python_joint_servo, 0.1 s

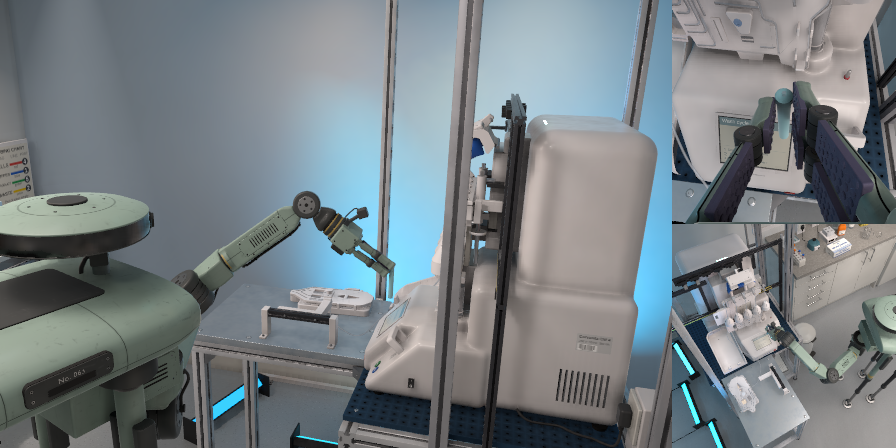R joints -42 100 56 81 68 73 15, 831 -142 279, 37 -72 -59, -89 -46 0, 13. Torso joints 612. Base. Camera -350 -847 785, 78 56 -28, 59 -81 2
arm.servo_j([-0.735, 1.752, 0.975, 1.418, 1.190, 1.274, 0.265])
arm.gripper.move(0.013)
torso.move(0.612)
base.move(0.000, 0.000, 0.000)

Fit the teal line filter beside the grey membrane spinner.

arm.servo_j([-0.615, 1.762, 0.987, 1.309, 1.161, 1.300, 0.357])
arm.gripper.move(0.009)
